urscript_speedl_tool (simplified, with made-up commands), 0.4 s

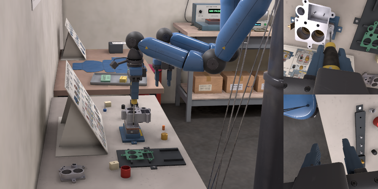R 110 569 2014, 0 100 0, -99 0 -14, 46. L -20 545 1749, 0 100 0, 15 0 -99, 28. Base. Camera 746, 1 30 96, 100 -2 0

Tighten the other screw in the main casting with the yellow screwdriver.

right: speedl(in_tool([0.000, 0.000, 0.000, 0.00, 0.00, 0.00]), a=5)
right: rq_move(131)
left: speedl(in_tool([0.000, 0.000, 0.000, 0.01, 0.00, 0.23]), a=5)
left: rq_move(255)
set_base([0.000, 0.000, 0.000])
